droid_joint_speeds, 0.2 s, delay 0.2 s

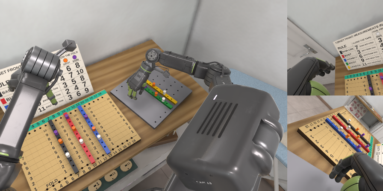R joints 26 63 -31 82 102 -73 -77, 429 -381 84, 1 0 -100, 24 97 0, 25, tips 15 27 124, 23 66 125, 6 67 125, -10 41 66, -21 39 59. L joints 106 14 -79 82 -111 93 -115, 555 3 430, 0 0 -100, -100 0 0, 96, tips 15 12 123, 21 -106 124, 4 -106 125, -13 -107 122, -28 -104 102. Torso joints 469. Base. Camera 107 201 988, 26 -53 -81, -85 -52 7

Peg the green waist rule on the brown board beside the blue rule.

[-0.13, 0.12, 0.13, -0.48, 0.21, -0.24, -0.62, 0.74, 0.000, 0.000, 0.000, 0.000, 0.000, 0.000, 0.000, 0.000, 0.000, 0.000, 0.000, 0.000, 0.000, 0.000, 0.000, 0.00, 0.00, 0.00, 0.00, 0.00, 0.00, 0.00, 0.00, 0.000, 0.000, 0.000, 0.000, 0.000, 0.000, 0.000, 0.000, 0.000, 0.000, 0.000, 0.000, 0.000, 0.000, 0.000, 0.000, 0.000, 0.000, 0.00]
